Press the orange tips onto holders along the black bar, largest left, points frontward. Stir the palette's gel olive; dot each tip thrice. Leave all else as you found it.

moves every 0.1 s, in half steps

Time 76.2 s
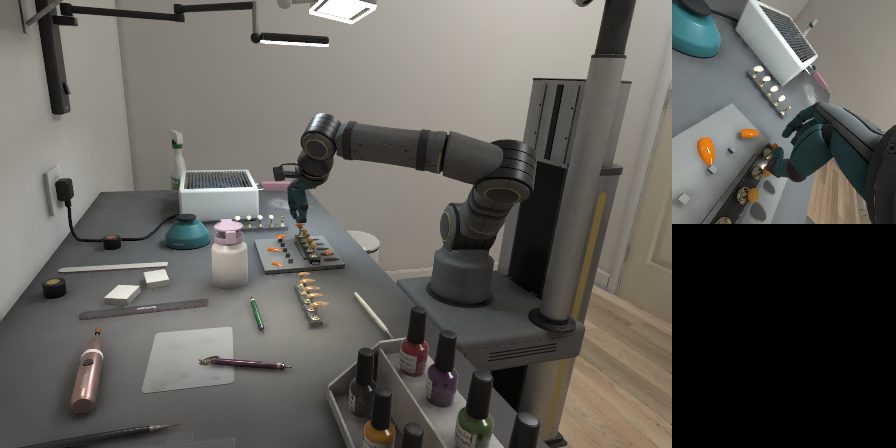C518 R481571473500600501462499593010t515524591i515555592m505536562e570533433

R465518493502434502500
R467518493502436502500
R473514494502448502500
R484508495502468502500
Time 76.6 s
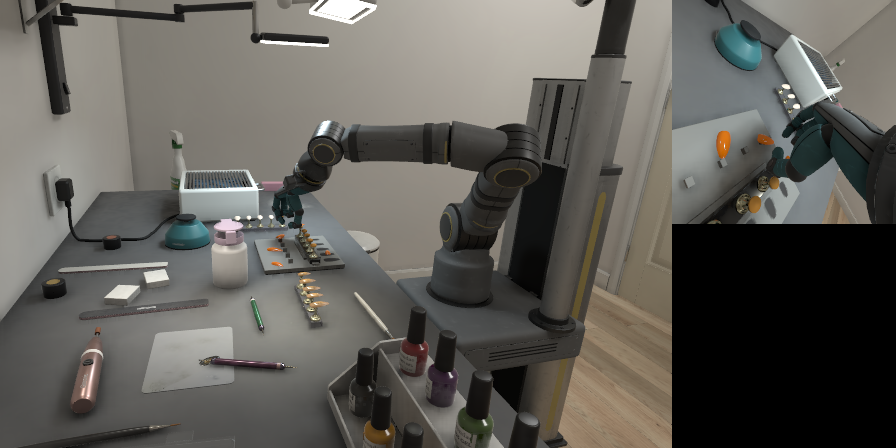C518 R476574472499600502434498575010t515524591i515555592m505536562e573527438

hold
R496502500
hold
hold
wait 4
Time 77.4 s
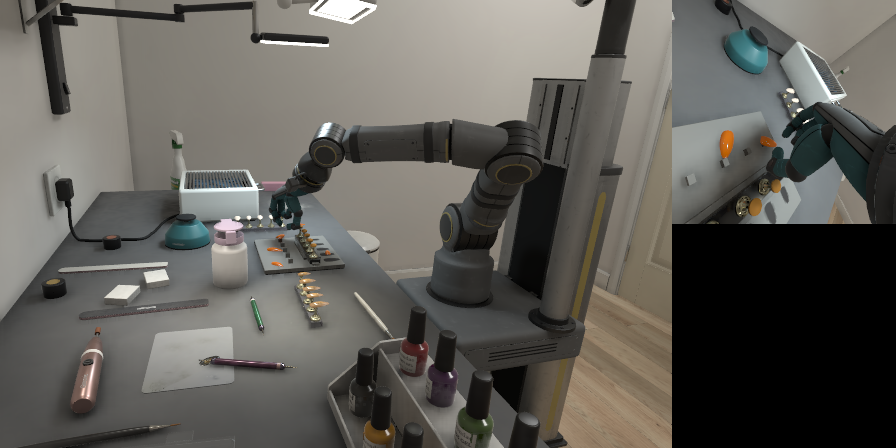C518 R476574472498600502431497572010t515524591i515555592m505536562e574526439

R488514497
R479526492
R477532492
R486524495
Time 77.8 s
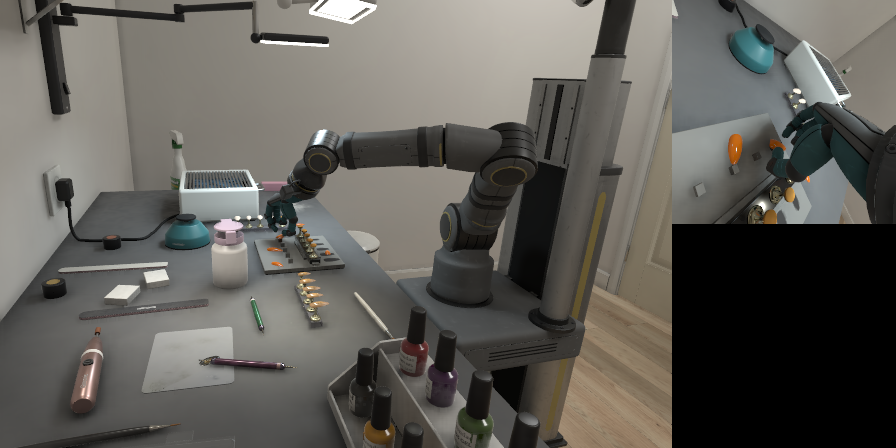C518 R473578471498600502431497572010t515524591i515555592m505536562e571527439

R494516499
R498510502
R500508502
hold
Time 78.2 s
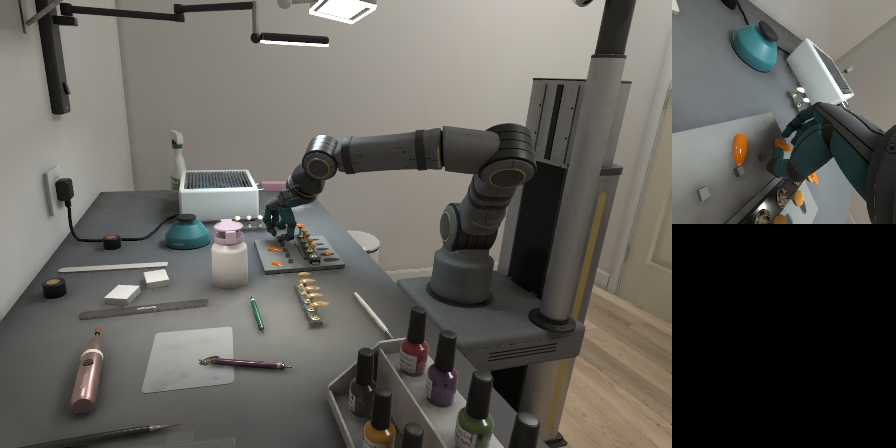C518 R473580471498600502431497572010t515524591i515555592m505536562e571527438

hold
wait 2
Rt500505500i500494500
hold
hold
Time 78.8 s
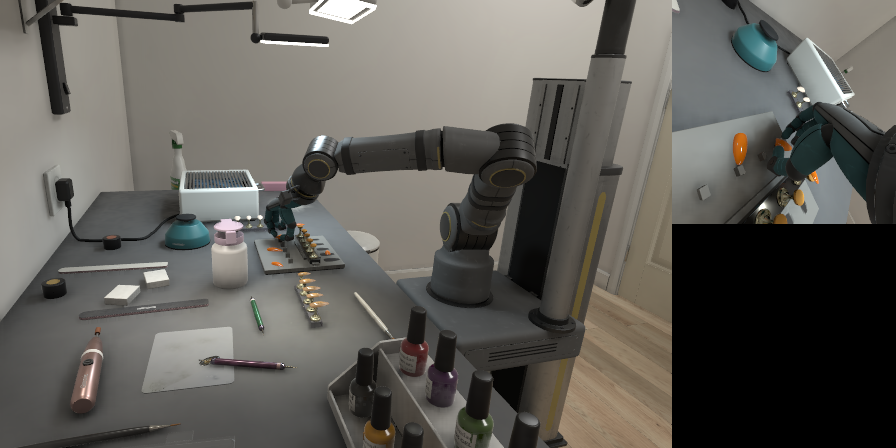C518 R473580471498600502431497572005t515527591i515552592m505536562e571527438

hold
Rt500498500i501498499
R498502500t500500499i501496498m500500498
Rm500500497
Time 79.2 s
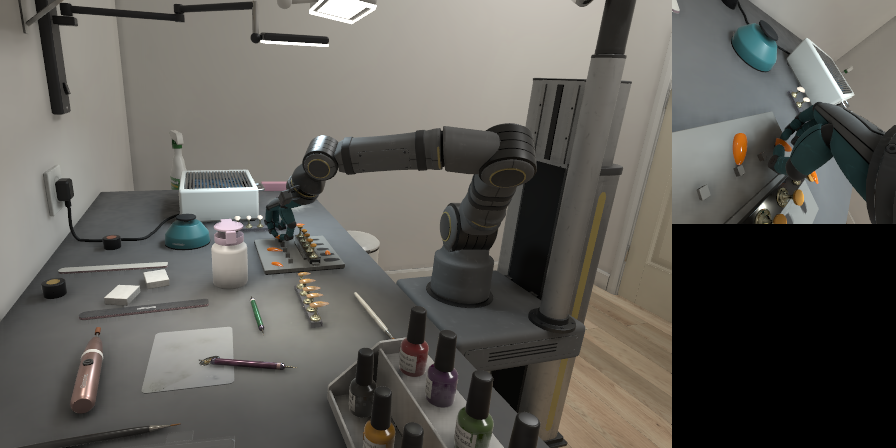C518 R473580471498600502431497572004t515527591i516549592m505536562e571527438

Rt500502499i500496499
Rm500500497
Rt500503499m500500497
hold
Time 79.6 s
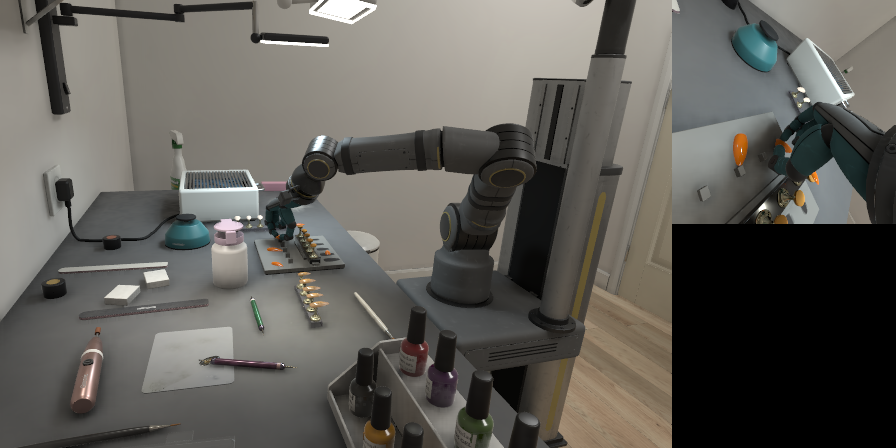C518 R473580471498600502431497572003t515527590i515548592m506537558e571527438

Rt500502499m500500498
hold
R500500502t500501500i500498499
R500498502m500500501
R500494502m500500502
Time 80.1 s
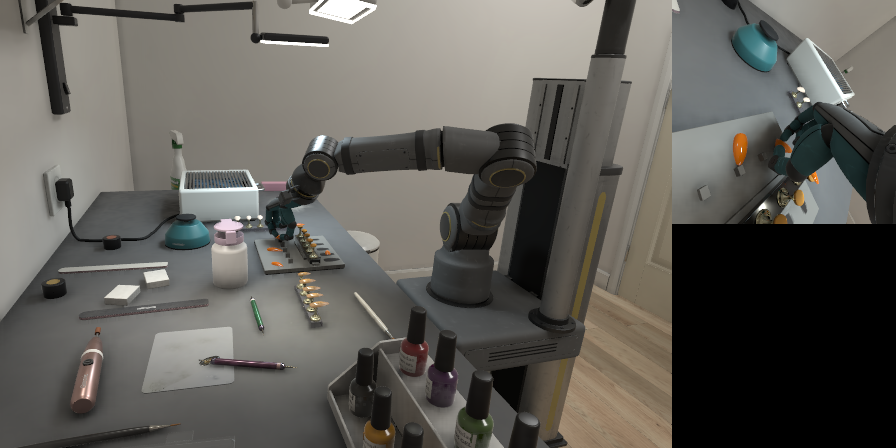C518 R473580471498600502431497572003t514527590i515548592m506537557e571527438

R498492502t500501500i500499500
R498490500m500500502
R498488500t500500499m500500502
R500486500
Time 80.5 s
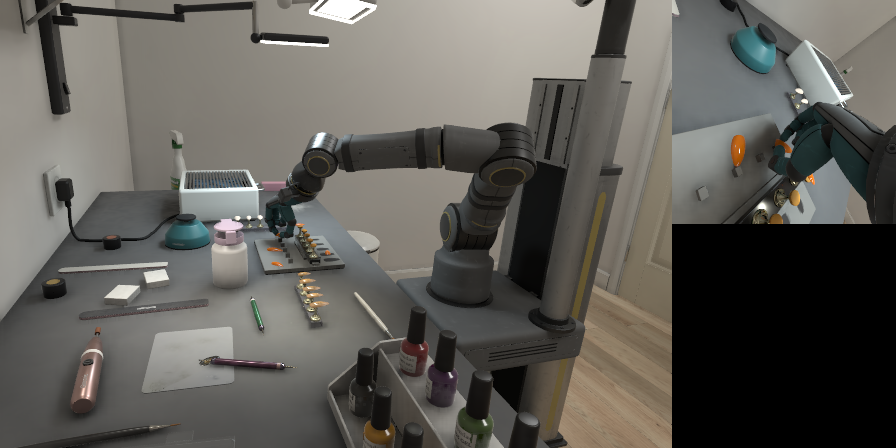C518 R473578471498600502431497572003t514526590i515548592m506536559e571527439

R500486500500502500500m500500502
R507486493500506500500
R513488485498512500500
R520490478498518500500t500501500i500499499
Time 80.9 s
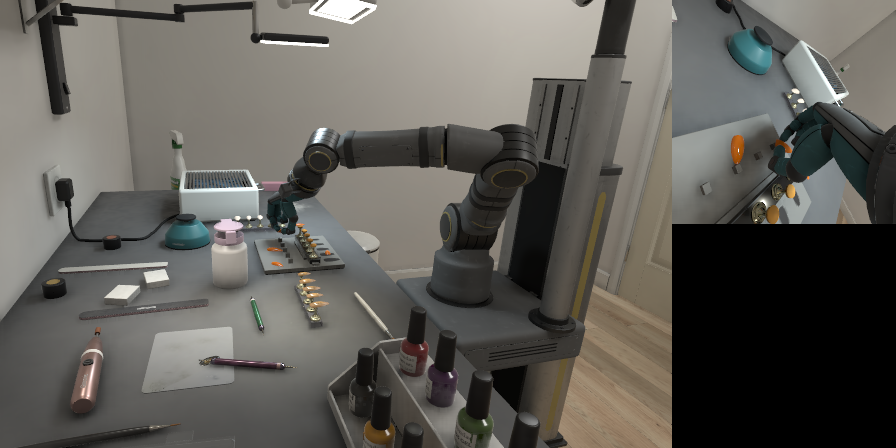C518 R474576469498600502434497575003t514526590i515548592m506536560e572528438

R524490474498522498500t500502500i500498499m500500499
R524490474500524498500t501502500
R526488472500524498500
R526488472500522498500
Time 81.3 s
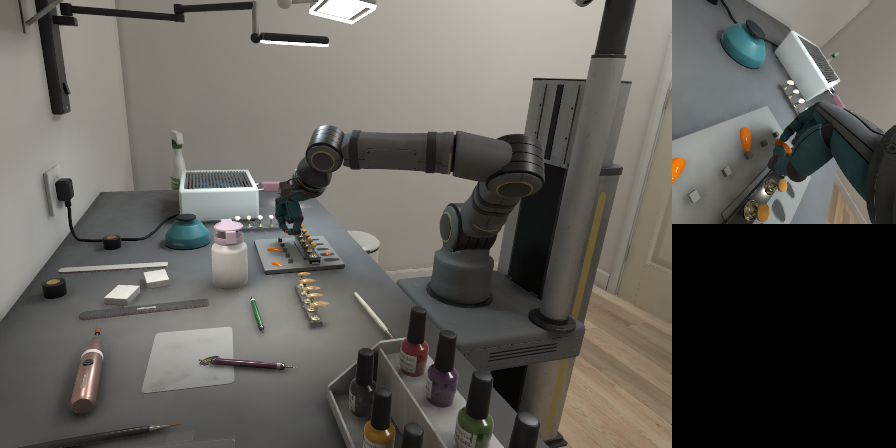C518 R478575466499600502443498582003t515526590i515547592m506536560e573531435

R526488472498522498500t500501500e508524481
R526488472498522498500
R524490474498524500500i500499500m500500501
R526488472498524500500
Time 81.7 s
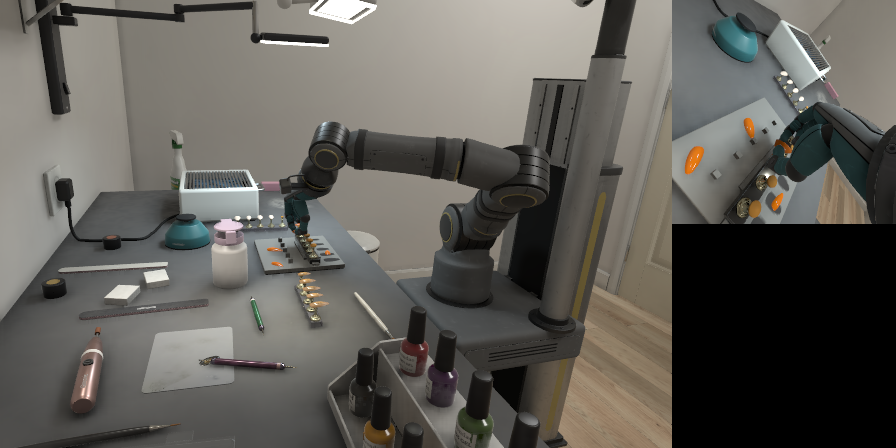C518 R483573460499600501455499589003t515526591i515547592m506536560e575535432

R526490472500524498500
R526488472500522498500
R524490474500522498500
R520496478498518498500
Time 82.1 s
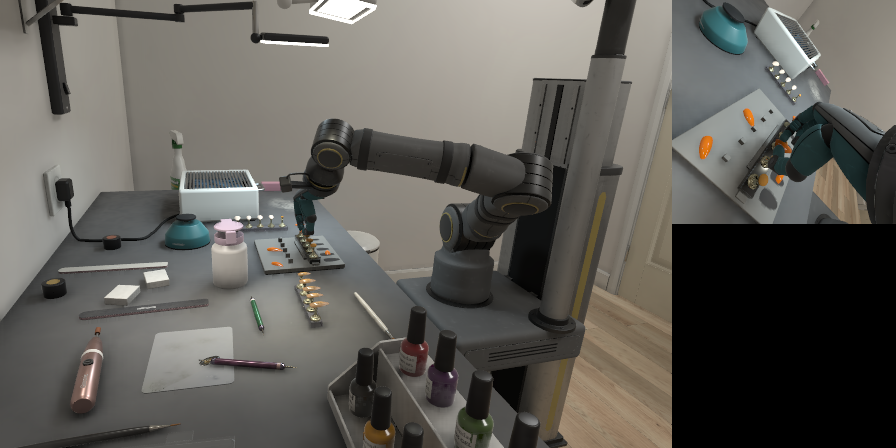C518 R487571455500600501467499594003t515526591i515547592m506536560e576537430

R516504482498516498500m500500501
R509508489
hold
hold
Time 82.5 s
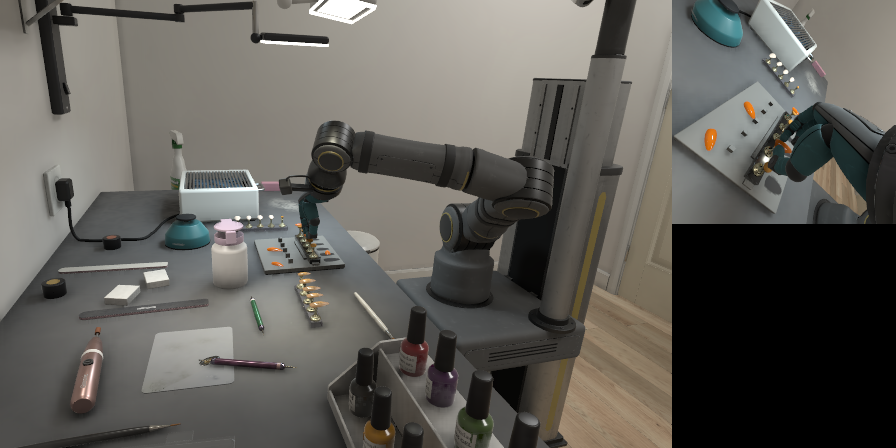C518 R489572453500600500472500596003t515526591i515547592m506536561e576538429

R500500502
hold
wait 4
R498502502500512500500
R498506504500520500500
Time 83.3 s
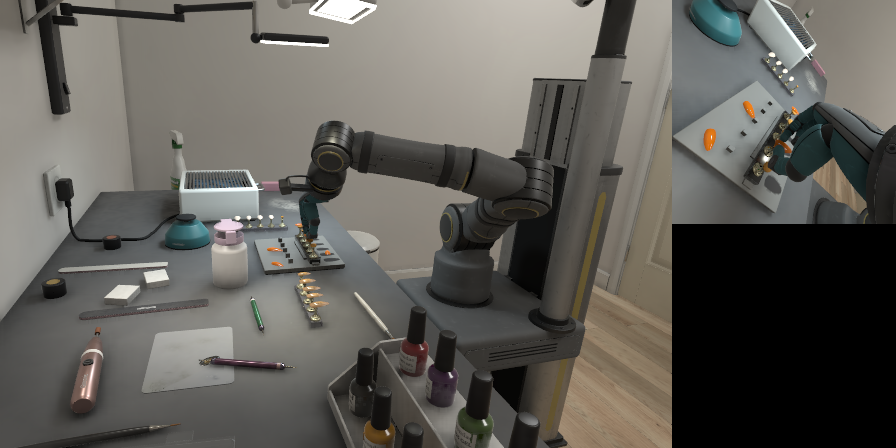C518 R489572453500600500474500597003t515526591i515547592m506536561e576539429

R496508504500520500500
R498508504
R498506502
hold
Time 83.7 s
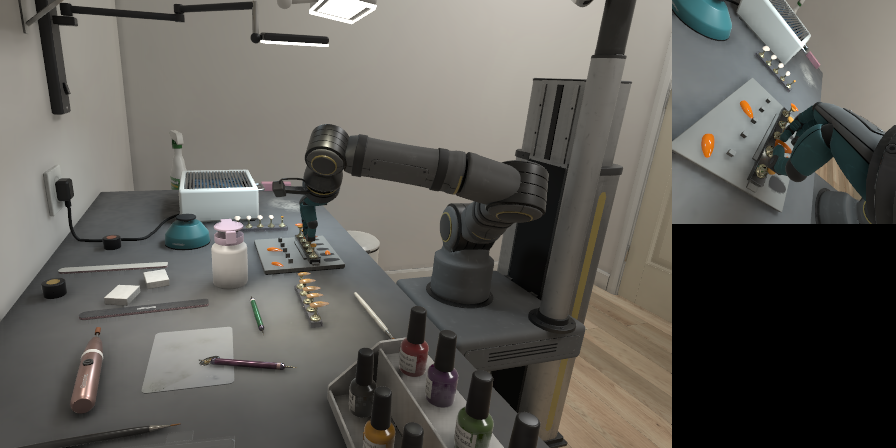C518 R489573454500600500481500598003t515526591i515547592m506536561e573540429

hold
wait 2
Rt500501500i500499500
Rt500499500i500501500
Rt500498500i500502500
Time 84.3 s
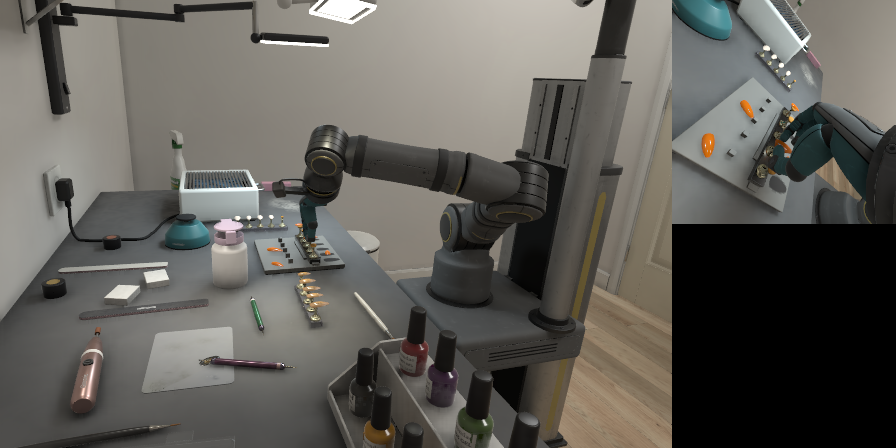C518 R489573454500600500481500598003t515526591i515548592m506536561e573540429

Rt500497500i500503500
Rt500496500i499507500
Rt500498500i499505500m500500501
Rt500501500
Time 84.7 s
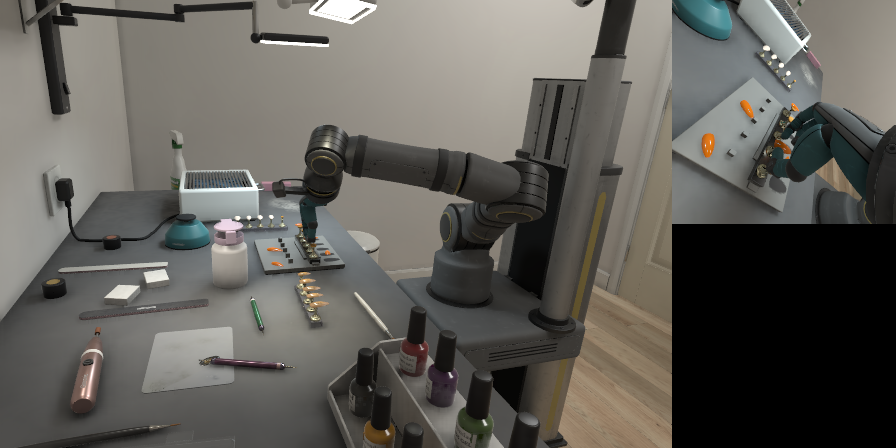C518 R489573454500600500481500598009t515523591i515553592m506536561e573540429

hold
hold
R498496500t500498500i500503500
R498492500
R500484502
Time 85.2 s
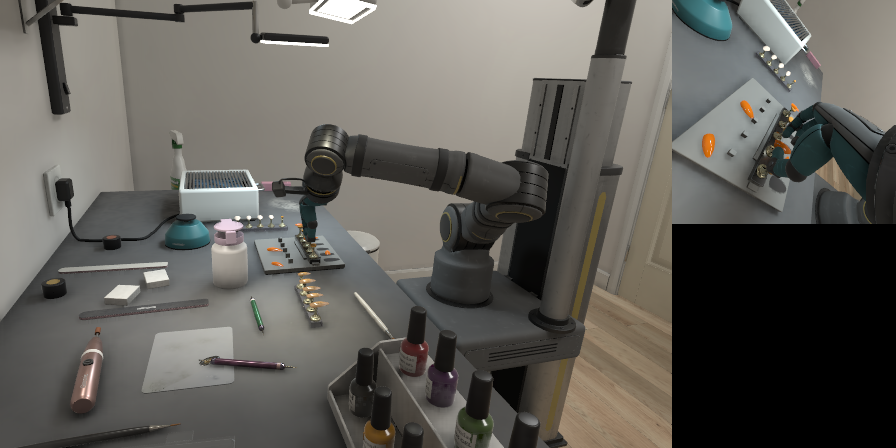C518 R489573454500600500481500598009t515524591i514555592m506536562e573540429

R500480502500498500500i500501499
R496484500500484500500
R492492497500464500500
R487498493500442500500
